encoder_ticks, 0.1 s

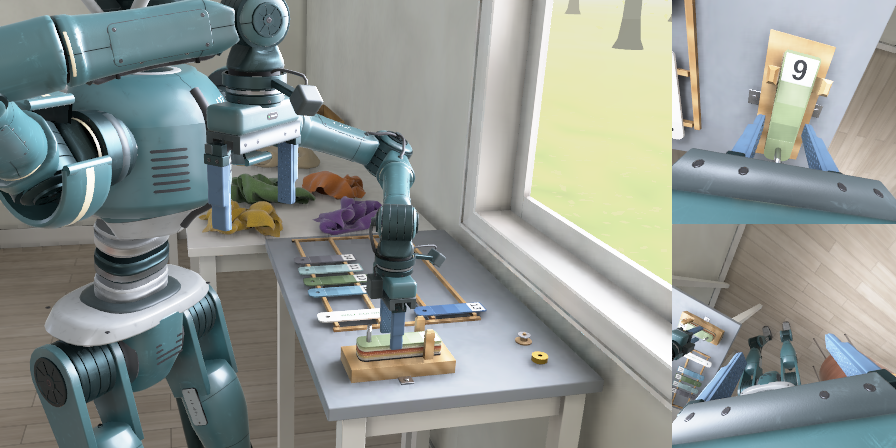R joints 130 45 -100 109 -58 98 -116, 377 -179 412, 0 0 -100, 0 -100 0, 110. L joints 54 57 -78 119 -116 83 106, 360 224 66, 0 0 -100, 70 -71 1, 52. Torso joints 466. Base. Camera 869 -810 668, -49 81 -33, 85 53 3
3525,2565,905,3292,1389,3165,724,110,2665,2696,1162,3407,731,2994,3257,52,466,0,0,2048

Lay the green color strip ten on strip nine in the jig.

3525,2565,905,3292,1390,3165,725,110,2669,2744,1175,3457,749,3002,3257,52,466,0,0,2048
